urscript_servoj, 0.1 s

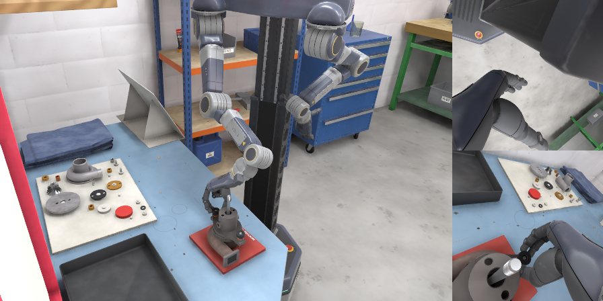R joints -37 44 -23 36 -15 -99 139, 480 26 101, 15 1 -99, 10 -100 0, 19, tips 15 29 124, 24 64 125, 6 62 125, -10 41 57, -21 41 51. L joints -17 -62 -17 120 0 -103 0, -147 186 189, -91 39 -14, -2 29 96, 96, tips 15 12 123, 21 -106 124, 4 -106 125, -13 -107 122, -28 -104 102. Torso joints 716. Base. Camera 1327 423 869, -79 -35 -50, -42 91 3
servoj([-0.6488, 0.7597, -0.3994, 0.6235, -0.2661, -1.7330, 2.4259]) # right
rq_move(204) # right
set_thumb([0.015, 0.029, 0.124]) # right
set_index([0.024, 0.064, 0.125]) # right
set_middle([0.006, 0.062, 0.125]) # right
set_ring([-0.010, 0.041, 0.057]) # right
set_little([-0.021, 0.041, 0.051]) # right
servoj([-0.2991, -1.0907, -0.2993, 2.0882, -0.0077, -1.7970, 0.0045]) # left
rq_move(0) # left
set_thumb([0.015, 0.012, 0.123]) # left
set_index([0.021, -0.106, 0.124]) # left
set_middle([0.004, -0.106, 0.125]) # left
set_ring([-0.013, -0.107, 0.122]) # left
set_little([-0.028, -0.104, 0.102]) # left
set_torso([0.716])
set_base([0.000, 0.000, 0.0000])

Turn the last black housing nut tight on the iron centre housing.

servoj([-0.5807, 0.6493, -0.4791, 0.8152, -0.3214, -1.6844, 2.2306]) # right
rq_move(195) # right
set_thumb([0.015, 0.027, 0.124]) # right
set_index([0.024, 0.067, 0.125]) # right
set_middle([0.006, 0.065, 0.125]) # right
set_ring([-0.009, 0.040, 0.057]) # right
servoj([-0.2987, -1.0908, -0.3008, 2.0881, -0.0087, -1.7971, 0.0056]) # left
set_base([0.000, 0.000, -0.0002])
